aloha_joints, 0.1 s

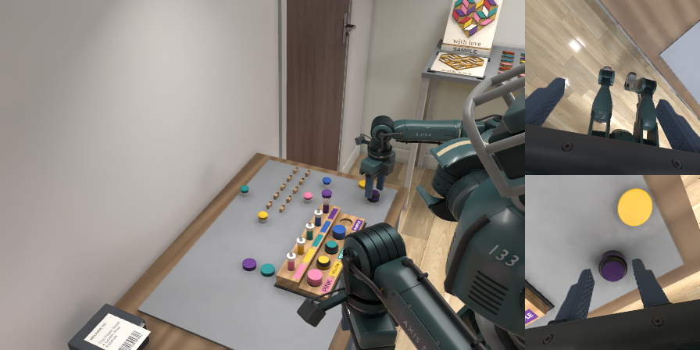R joints 99 141 -104 119 -100 86 -148, 99 -565 46, 0 0 -100, -80 -60 0, 48. L joints 117 43 -88 111 116 -101 71, 376 153 287, 0 0 -100, 0 -100 0, 110. Torso joints 384. Base. Camera 556 577 913, -9 -82 -56, -99 12 -3
[2.036, 0.745, -1.535, 1.938, 2.023, -1.767, 1.245, 1.00, 1.727, 2.458, -1.817, 2.072, -1.745, 1.497, -2.579, 0.43, 0.384, 0.000, 0.000, 0.000]

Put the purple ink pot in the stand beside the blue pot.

[2.037, 0.745, -1.534, 1.936, 2.024, -1.768, 1.244, 1.00, 1.679, 2.444, -1.853, 2.063, -1.743, 1.420, -2.570, 0.43, 0.383, 0.000, 0.000, 0.000]
